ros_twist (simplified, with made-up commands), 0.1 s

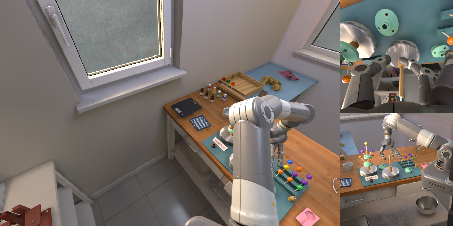R 646 -90 137, -12 24 -96, -76 -65 -7, 20, tips 0 -26 174, 30 122 159, 0 18 175, -30 119 162. Base. Camera 15 189 871, 66 28 -70, 39 -92 0

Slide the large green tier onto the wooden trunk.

twist: {linear: {x: 0.155, y: -0.036, z: -0.051}, angular: {x: -0.47, y: -0.38, z: 1.15}}
gripper: {position: 0.029}
thumb: {thumb_x: 0.000, thumb_y: -0.053, thumb_z: 0.024}
index: {index_x: 0.000, index_y: 0.036, index_z: -0.024}
middle: {middle_x: 0.000, middle_y: 0.089, middle_z: 0.030}
ring: {ring_x: 0.000, ring_y: 0.000, ring_z: 0.000}
cmd_vel: {linear: {x: 0.000, y: 0.000}, angular: {z: 0.00}}
